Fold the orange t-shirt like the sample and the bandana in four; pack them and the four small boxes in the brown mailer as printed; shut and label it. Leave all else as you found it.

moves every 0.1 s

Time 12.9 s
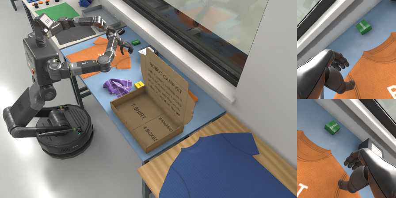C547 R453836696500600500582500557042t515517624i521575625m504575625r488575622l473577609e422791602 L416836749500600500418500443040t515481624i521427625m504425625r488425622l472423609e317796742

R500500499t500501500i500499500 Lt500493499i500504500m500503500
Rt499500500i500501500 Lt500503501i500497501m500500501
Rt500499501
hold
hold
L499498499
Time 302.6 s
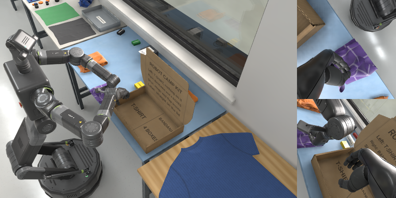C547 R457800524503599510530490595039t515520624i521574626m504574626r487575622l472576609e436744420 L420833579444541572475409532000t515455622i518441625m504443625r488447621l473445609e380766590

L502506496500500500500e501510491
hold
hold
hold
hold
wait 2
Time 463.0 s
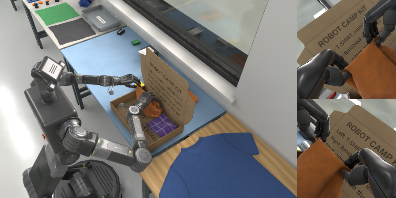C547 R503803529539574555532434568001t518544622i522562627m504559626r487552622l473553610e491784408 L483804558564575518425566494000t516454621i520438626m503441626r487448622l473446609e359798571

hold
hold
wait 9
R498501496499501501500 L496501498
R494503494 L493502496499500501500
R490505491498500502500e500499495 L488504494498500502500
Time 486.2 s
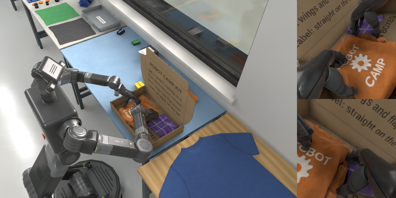C547 R502841518493599509580500559079t515499625i521593625m503594625r488595622l473593608e493782420 L472840545502598478400500493077t515500625i521408625m504406625r488411622l472410609e370793573

R507486491 L499484499e502491505
R507480489 L499477499
R506473489 L499470500t500503500i500496500m500497500r500491500l500492497
R504468490 L499466501t500505500i500494500m500495500r500489500
R502465490e507481490 L498465504l500493497
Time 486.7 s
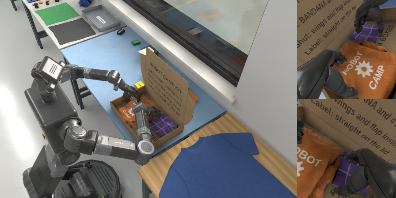C547 R505828513493599510580500559079t515499625i521593625m503594625r488595622l473593608e495776414 L471827546502598479400500493085t515504625i521403625m504403625r487403622l472404606e370787576

R501464490e506481490 L497466506
R500467489500498500500e505482488 L496469510500499500500i500499500
R501471488501496499500i500501500l499503499 L495477512501497500500i500499500m500499500r500499500l500499499
R502474485501494499500 L494483515501495499500
R502476483502492499500t500499500 L493486519502493498500t500501500
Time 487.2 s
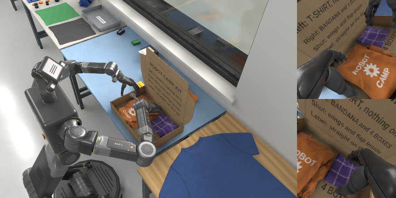C547 R506813506494599511576498565080t515499625i521594625m503594625r488595622l472595607e497767407 L469814553504598480401502487088t515505625i521401625m504401625r487401622l473404606e369781579

R502477480502490499500i500501500r500501500l500502499 L491488524502492498500l499497499
R502478478502490498500m501501500 L490489529502491498500i500499500m500499500
R503478476502490498500 L490490532502491498500r500499499
R503480474501490498500m500501500 L490491534503492498500l500498499
R503480471502490498500 L491493536503492498500r500499500
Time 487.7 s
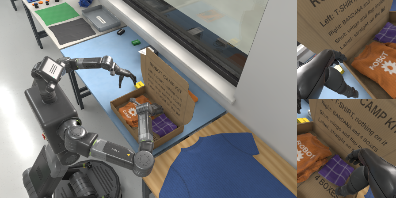C547 R508801493495599513562493578082t515498624i521595625m504595625r488596622l473595607e495761391 L464809570511598486404506472090t515506625i521400625m504400625r487400621l472401605e360778582

R503481469502490499500t500499500i500501500m500501500r500501499 L491494536502491498500t500501500m500499500r500499500
R502483467502490499500 L493495534502491498500
R503484466502490498500r500501500l500503499 L495496532503491498500e492493503
R503486463502490498500 L498500531502492499500
R503488462502490499500 L500503530501492499500
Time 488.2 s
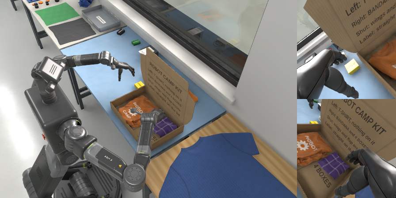C547 R510793475496599516547488588084t515497624i522596625m504596625r488597622l473597606e487755371 L462808588515598491410510457092t514507625i521400625m504400625r487399621l473401605e355775584

R503490462501491499500 L503506528500492500500
R503492464501492499500i499501500m500501500 L504508525500492500500
R503495469501493499500 L504508521501493500500
R502496476501494499500 L503507516501495500500
R501498486 L502504509500497500500
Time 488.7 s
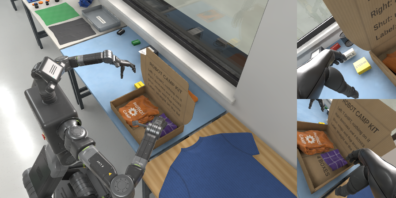C547 R511790459496598518535485593084t515497624i521597625m504597625r488597622l473598606e476751357 L464812599516598493416510447092t514507625i521400625m504400625r487399621l473401605e358776583

R500499494500499500500
L500500501
hold
hold
hold
R500497497500499500500 L503503503
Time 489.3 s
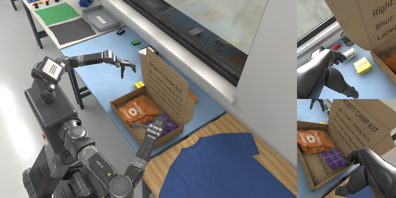C547 R511790458496598518534485593084t515497624i521597625m504597625r488597622l473598606e475750356 L465813600516598493416510446092t514507625i521400625m504400625r487399621l473401605e358777583

R500495493 L507507506501500500500t501499500m500501500r500501500
R501493488501499500500 L513512507502499501500
R501491485501498499500 L516516508t500499500i500501500
R501490482501498499500 L519520507502499501500t500497501i500503501m500502501
R501489481501498500500 L520522507503498501500t500499500i500501500m500501500r500501500l500501500
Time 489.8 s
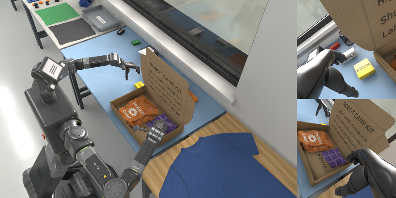C547 R512786450496598519531483594084t515497624i521597625m504597625r488597622l473598606e470748352 L473822604514599496417510445088t515505625i521402626m504401626r487400621l473401605e367780581

R501488480501497500500 L519524504t500497500i500502500m500501500
R501488480501497500500 L518523501502498501500t500501500i500501500m500501500r500502500l499501501
R501488479501498500500 L518525497t500499500i500501500m500501500r500502500
R501488480501498500500 L518525494t500492501i500505501m500503500r500503500l499499500
R501489482501497499500 L513525493t500498499i500501500m500502500r500502500
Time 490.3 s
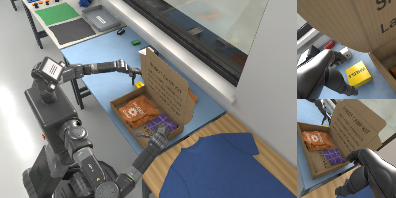C547 R514781440495598521527481594084t515497624i521597625m504597625r488597622l473598606e464746347 L483835603513599498418509444080t515499626i521406626m504404625r487403621l472403606e379785575

R501490484 L507523494t500499500i500502500
R500492487501499500500 L503519496t500492501i500506500m500504500
R499494492501499500500 L501513498t500499500i500499500m500501500
R499497496 L500507499t500494500i500501500m500502500
Lt500506498i500496499m500498500
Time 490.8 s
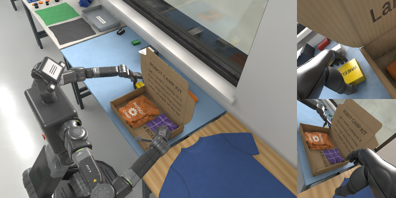C547 R514778435496597522524479595084t515497624i521597625m504597625r488597622l473598606e460744345 L485843602513599498418510444073t515495625i521407626m504406625r487404621l472404607e382788571

hold
Lt500506499
hold
hold
R498499501
hold
R498498501
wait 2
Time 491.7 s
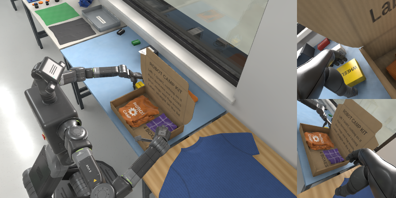C547 R514778435495597522525480595084t515497624i521597625m504597625r488597622l473598606e460744345 L485843602513599498418510444082t515502624i521405625m504405625r487404621l472404607e382788571

R499499501
Lt500494500i500506500m500505500r500506500l500504502
L499500501
Lt500490500i500510500m500509500r500510500l500509502
Lt500488500i500512500m500512500r500512500l500508501
Lt500490500i500506500m500511500r500506500l500506500
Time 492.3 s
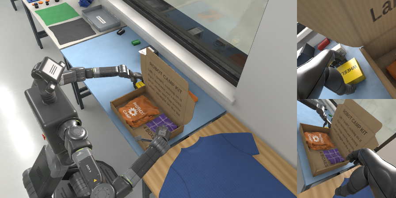C547 R514778435495597522525480595084t515497624i521597625m504597625r488597622l473598606e460744345 L485843602513599498418510444058t515490624i521417625m504417625r487417621l473415609e382788571

Lt500496500i500505500m500505500r500505500l500505500
Li500502500m500500499r500501500l500506500
Lt500491500i500505500m500501500
Lt500483498i500508499m500503499r500502500l500502500
Lt500482498i500509499m500504499
Lt501482498i500510499m500506499l500501500
Li500511499l500502500
hold
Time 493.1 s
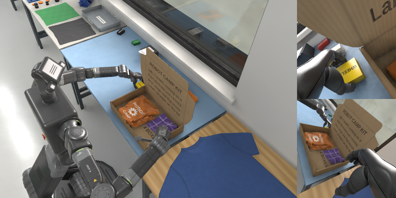C547 R514778435495597522525480595084t515497624i521597625m504597625r488597622l473598606e460744345 L485843602513599498418510444055t516488624i521419625m504418625r487418621l473422609e382788571

Lt500482498
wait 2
L497493502
L495485503e493492507
L492477504
L489473502
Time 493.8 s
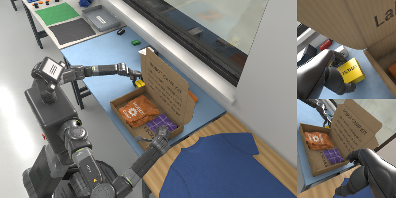C547 R514778435495597522525480595084t515497624i521597625m504597625r488597622l473598606e460744345 L484838602513599499418510444055t515488624i521419625m504418625r487418621l473423609e380786574

L483470495
L478469488
L473472482
L470475479
L471481479500502500500
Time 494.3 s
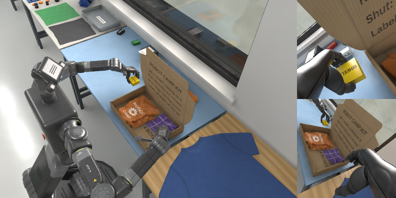C547 R514778435495597522525480595084t515497624i521597625m504597625r488597622l473598606e460744345 L472823596513599499418511444055t515488624i521419625m504418625r487418621l473423609e366783579

L474484480500505500500
L481488478499510501500e480490506
L487490473499514501500
L494490468499515500500
L499491464499516500500
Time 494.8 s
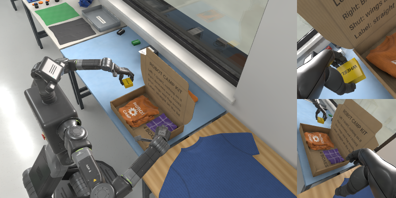C547 R514778435495597522525480595084t515497624i521597625m504597625r488597622l473598606e460744345 L463816582513599496409511460055t515489624i521419625m504418625r487418621l473423609e356779582

L503492461500516500500
L506493458500515500500
L508494456499515500500
L510494457499515500500
L511496458500515500500
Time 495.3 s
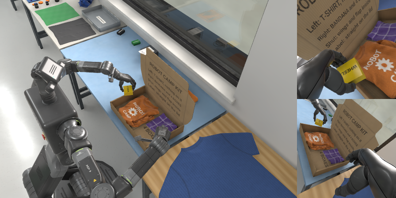C547 R514778435495597522525480595084t515497624i521597625m504597625r488597622l473598606e460744345 L467813559511599493401510487055t515489624i521419625m504418625r487418621l473423609e362780581

L511497460500515500500
L511498462500515500500e522500496
L511499463500515500500
L511500464499514500500
L513499464499514500500
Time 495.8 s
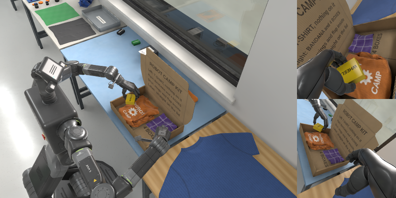C547 R514778435495597522525480595084t515497624i521597625m504597625r488597622l473598606e460744345 L473813537509599490402510515055t515489624i521419625m504418625r487418621l473423609e375782578

L514500463500514500500
L515500463500514500500
L516500462500514500500
L516500463500514500500
L516500463499514499500
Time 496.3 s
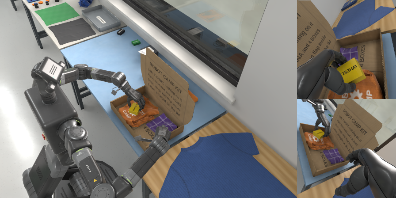C547 R514778435495597522525480595084t515497624i521597625m504597625r488597622l473598606e460744345 L482813517505599489409509540055t515489624i521419625m504418625r487418621l473423609e391783570

L516500463499514499500
L516500463500514500500
L517500464500513500500
L516501465500513500500
L515502466500514499500
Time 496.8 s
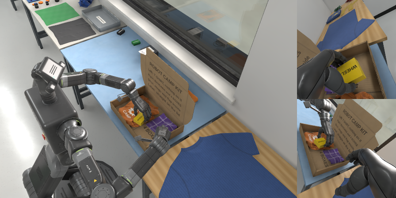C547 R514778435495597522525480595084t515497624i521597625m504597625r488597622l473598606e460744345 L491814497501599487422509562055t515489624i521419625m504418625r487418621l473423609e407782558

L514502467500514499500
L513503469500513499500e524494473
L511509472500512500500
L510515476500510500500e517497476
L506517482499508500500e513496483
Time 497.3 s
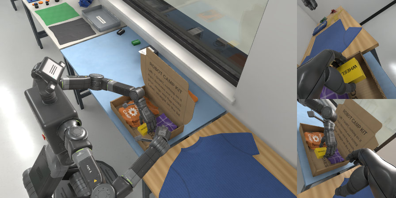C547 R514778435495597522525480595084t515497624i521597625m504597625r488597622l473598606e460744345 L498819481498599487439509579055t515489624i521419625m504418625r487418621l473423609e418781544

L504512489500505499500e509493490
L502505495500502499500e505495494
hold
L499499500
hold
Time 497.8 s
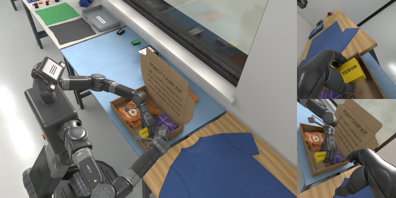C547 R514778435495597522525480595084t515497624i521597625m504597625r488597622l473598606e460744345 L500822477498599487443510582055t515489624i521419625m504418625r487418621l473423609e420779542

L499500500
L501505500e503497498
L503511500e504495497
L502517500e503497496
L500522501e501501496
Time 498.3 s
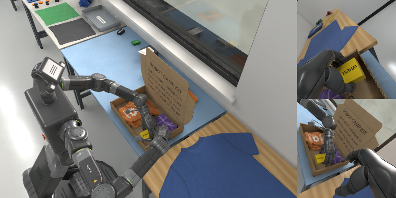C547 R514778435495597522525480595084t515497624i521597625m504597625r488597622l473598606e460744345 L501829477498599487443509582055t515489624i521419625m504418625r487418621l473423609e421778541

L499523501e500506494
L498522501e499509493
L498519501
L499516500
L499513500
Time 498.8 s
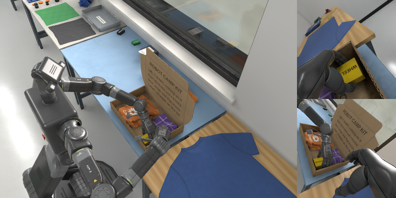C547 R514778435495597522525480595084t515497624i521597625m504597625r488597622l473598606e460744345 L500840477498599487443510582055t515489624i521419625m504418625r487418621l473423609e421782538

L499508500
L499506501
L499504501
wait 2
Lt499486499i500508500m500504500
L499500501t500495500i500503500m500501500r500501500
Lt500501500i500499500m500499500r500499500l500499500
L498500502t500501500i500499500m500499500r500498500l500498500
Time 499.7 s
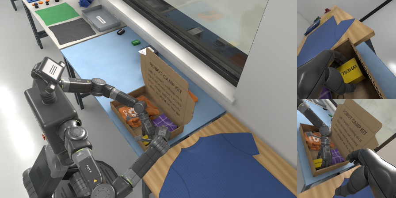C547 R514778435495597522525480595084t515497624i521597625m504597625r488597622l473598606e460744345 L501843477499599487443510582057t515490625i521418625m504418625r487417622l473422609e420784537

Lt500502500i500498500m500498500r500498500l500497500
Lt500502500i500498500m500498500r500497500l500497500
Lt500505500i500495500m500495500r500495500l500493500
Lt500504500l500492500
hold
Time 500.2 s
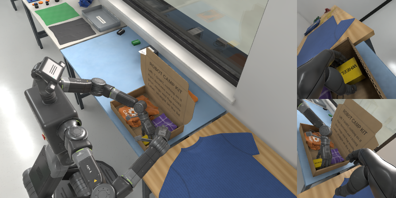C547 R514778435495597522525480595084t515497624i521597625m504597625r488597622l473598606e460744345 L500843478498599487443510582067t515494625i521412625m504412625r487412622l473414609e420784537

L499495500
L499489500
L499481501
L499473501
L498466502i500499500m500499500r500499500l500499500
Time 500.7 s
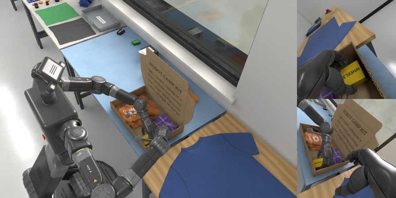C547 R514778435495597522525480595084t515497624i521597625m504597625r488597622l473598606e460744345 L500836478499599487443510582068t515495625i521412625m504412625r487411622l473412609e420781540

L497460504e504474515
L495459507t500502500i500498500m500498500r500498500l500498500e504467518
L493461509l500497499e501471517
L491467510500498500500i500498500m500498500r500498500l500497499
L491473511500492500500i500499500
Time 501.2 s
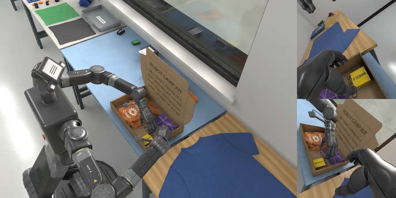C547 R514778435495597522525480595084t515497624i521597625m504597625r488597622l473598606e460744345 L498816481499599488442510581072t515497625i521410625m504409625r487409622l473409609e420768549

L490479513500487499500t500502500i500499500l499497499
L489482515500485499500i500499500m500499500r500499500
L487482517500485499500i500498500m500498500r500498500
L487482519500485499500
L486484521500485499500t500501500l500499499e483481521
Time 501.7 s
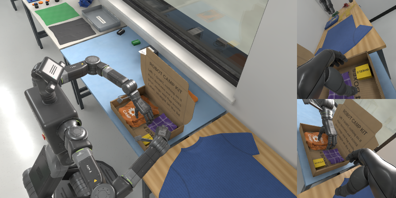C547 R514778435495597522525480595084t515497624i521597625m504597625r488597622l473598606e460744345 L492806490505599488423511563076t515499625i521407625m504407625r487407622l472406607e412759562

Re501503500 L485485522500485499500i500499500m500499500
L484485524500485499500t500502500i500499500m500499500r500498500l500498499
L482488526500485499500i500499500m500499500
L482488528500485499500t500502500i500498500m500498500l499496498
L481489530500484499500
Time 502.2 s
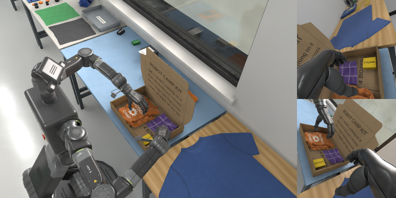C547 R514778435495597522525480595084t515497624i521597625m504597625r488597622l473598606e461745345 L484799503510599490409513539080t515501625i521406626m504406625r487405622l473407608e401753573

L480491532500484500500t500501500i500498500m500498500r500499500l499496498
L479493533500485500500t500501500
L479494534500486499500t500501500m500499500r500498500e470496516
L480496532500487499500e471496514
L482497528500489500500
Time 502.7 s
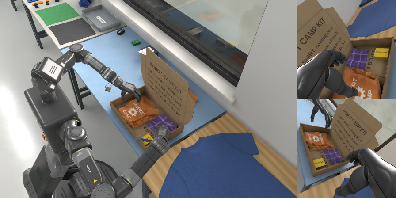C547 R514778435495597522525480595084t515497624i521597625m504597625r488597622l473598606e460745345 L473795521514599493402515512084t515503625i521404626m504404625r487403622l473407608e385751582

L486499522500491500500
L490499515500494500500
hold
hold
hold
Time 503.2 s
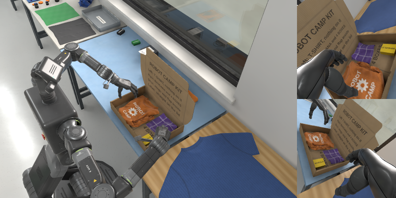C547 R514778435495597522525480595084t515497624i521597625m504597625r488597622l473598606e460745345 L469795527515599495401515503084t515503625i521404626m504404625r487403622l473407608e379752584

hold
hold
hold
L500500501
hold
L499500501
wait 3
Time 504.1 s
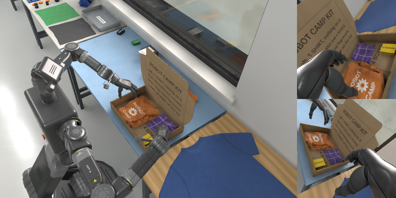C547 R514778435495597522525480595084t515497624i521597625m504597625r488597622l473598606e460745345 L469795527515599495401515503084t515503625i521404626m504404625r487403622l473407608e379752584

B500504500
B501511500
B503520501
B504528501
B504536501
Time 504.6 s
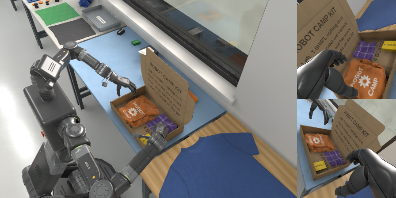C547 R510778441495597522524479595084t515497624i521597625m504597625r488597622l473598606e457745352 L466795534515599495401515503084t515503625i521404626m504404625r487403622l473407608e374752591

B505544501
B506550502
B506555502
B506560502
B507565502
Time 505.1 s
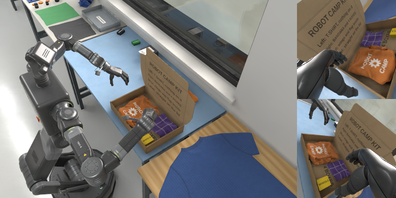C547 R497778467495597522524479595084t515497624i521597625m504597625r488597622l473598606e444745377 L451795559515599495401515502084t515503625i521404626m504404625r487403622l473407608e360752615

B508567502
B508568502
B508569502
B508570502
B508568502
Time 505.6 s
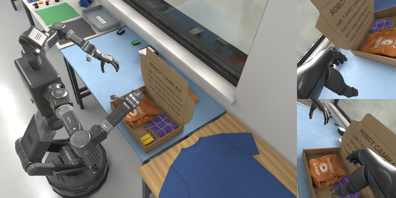C547 R478778501495597522523480595084t515497624i521597625m504597625r488597622l473598606e426745410 L432795593515599495401515501084t515503625i521404626m504404625r487403622l473407608e341752648

B508566502
B507561502
B507558501
B506552501
B505546501
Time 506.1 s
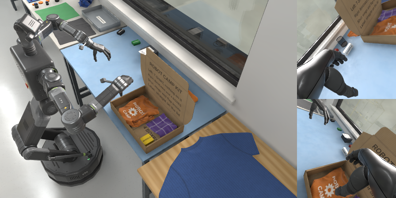C547 R462778531495597522523480595084t515497624i521597625m504597625r488597622l473598606e410745439 L415795622515599495401515501084t515503625i521404626m504404625r487403622l473407608e324752677

B504539502
B504531501
L501499498 B503524501
B502515500
hold
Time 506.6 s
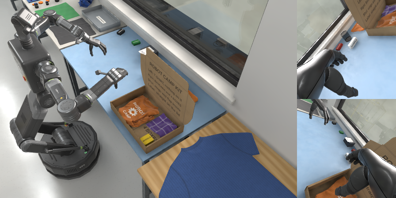C547 R454778546495597522522480595084t515497624i521597625m504597625r488597622l473598606e403745454 L407795637515599495401515500084t515503625i521404626m504404625r487403622l473407608e315752690

B504505502
B512511506
B521521509
B529530513
B536537516
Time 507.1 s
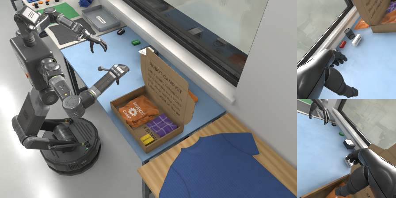C547 R456778559494597522520479596084t515497624i521597625m504597625r488597622l473598606e408745468 L407795649515599496401515498084t515503625i521404626m504404625r487403622l473407608e313752702

B541542518
B543544519
B544545520
B542543519
B538538517
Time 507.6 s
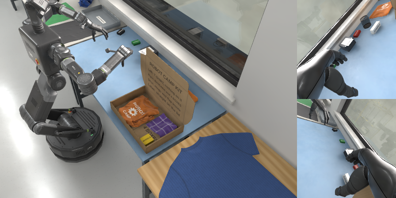C547 R460778603493597521513480597084t515497624i521597625m504597625r488597622l473598606e418745507 L404795689515599496402515491084t515503625i521404626m504404625r487403622l473407608e307752734

B533533515
B525526511
B517517507
B508507504
hold
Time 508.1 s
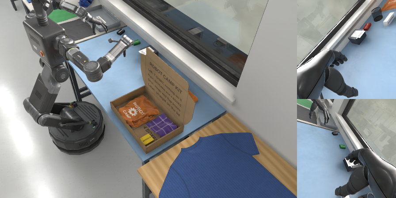C547 R460778626492598521509480598084t515497624i521597625m504597625r488597622l473598606e422745527 L401795710516599497402515487084t515503625i521404626m504404625r487403622l473407608e303752750

hold
hold
hold
hold
hold
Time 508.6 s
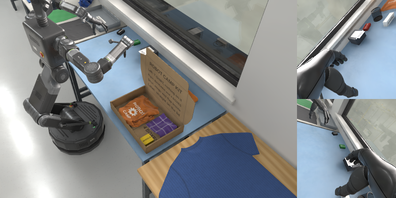C547 R460778624492597521509480597084t515497624i521597625m504597625r488597622l473598606e422745527 L402795708515599497402515487084t515503625i521404626m504404625r487403622l473407608e303752750

hold
hold
hold
hold
R499500501 L499501501
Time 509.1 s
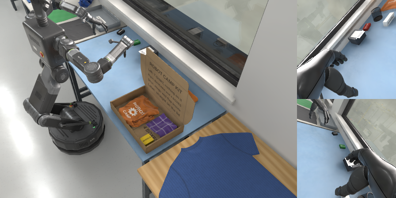C547 R461778624492597521509480597084t515497624i521597625m504597625r488597622l473598606e422745527 L402795708515599497402515487084t515503625i521404626m504404625r487403622l473407608e303752750

R499505501e500503500 L499506501e501520500
R499513501e500508500 L499514501e502538500
R499521501e500515501 L499522500e503548500
R500525502e500517501 L500525501500500500500e504549499
R500527501500500500500e500516501 L500528501e503548499
